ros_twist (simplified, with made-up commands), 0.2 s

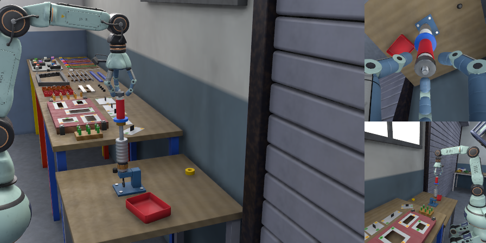R 397 -81 409, -1 0 -100, 97 26 -1, 45, tips 0 -31 146, 26 15 146, -27 15 146. Base. Camera -319 -1431 753, 57 77 -29, 80 -60 0

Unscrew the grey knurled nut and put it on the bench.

twist: {linear: {x: -0.002, y: 0.001, z: 0.000}, angular: {x: -0.01, y: 0.00, z: -2.09}}
gripper: {position: 0.045}
thumb: {thumb_x: 0.000, thumb_y: 0.000, thumb_z: 0.000}
index: {index_x: 0.000, index_y: 0.000, index_z: 0.000}
middle: {middle_x: 0.000, middle_y: 0.000, middle_z: 0.000}
cmd_vel: {linear: {x: 0.000, y: 0.000}, angular: {z: 0.00}}
